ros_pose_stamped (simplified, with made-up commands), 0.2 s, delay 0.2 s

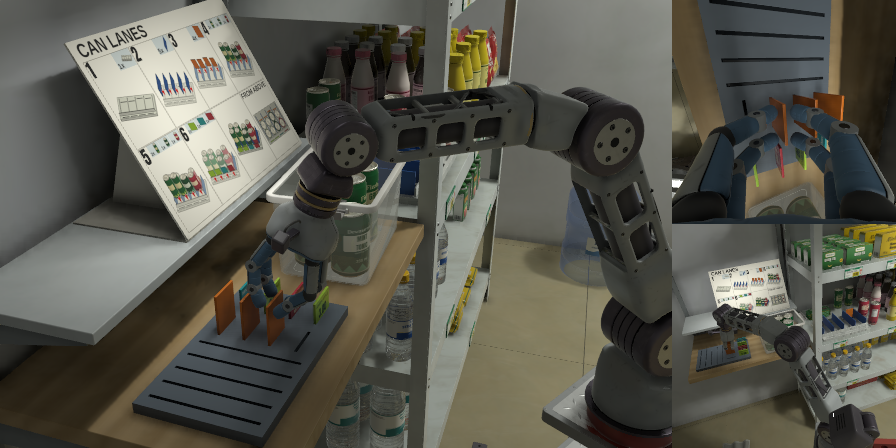R 895 -280 77, 27 -24 -93, 40 -85 34, 13, tips 19 -14 147, 18 15 147, -18 15 147, -18 -14 147. Base. Camera 1387 407 600, -59 -68 -44, -75 66 -1
pose: {position: {x: 0.8954, y: -0.2800, z: 0.0765}, orientation: {x: 0.956, y: 0.226, z: 0.107, w: 0.151}}
gripper: {position: 0.0128}
thumb: {thumb_x: 0.0187, thumb_y: -0.0142, thumb_z: 0.1465}
index: {index_x: 0.0184, index_y: 0.0146, index_z: 0.1469}
middle: {middle_x: -0.0184, middle_y: 0.0152, middle_z: 0.1466}
ring: {ring_x: -0.0184, ring_y: -0.0143, ring_z: 0.1466}
base: {forward: 0.0000, left: 0.0000, turn_left: 0.000}

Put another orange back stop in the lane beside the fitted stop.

pose: {position: {x: 0.8961, y: -0.2794, z: 0.0718}, orientation: {x: 0.956, y: 0.226, z: 0.107, w: 0.151}}
gripper: {position: 0.0076}
thumb: {thumb_x: 0.0187, thumb_y: -0.0107, thumb_z: 0.1465}
index: {index_x: 0.0184, index_y: 0.0101, index_z: 0.1469}
middle: {middle_x: -0.0184, middle_y: 0.0117, middle_z: 0.1466}
ring: {ring_x: -0.0184, ring_y: -0.0108, ring_z: 0.1466}
base: {forward: -0.0001, left: 0.0001, turn_left: 0.000}
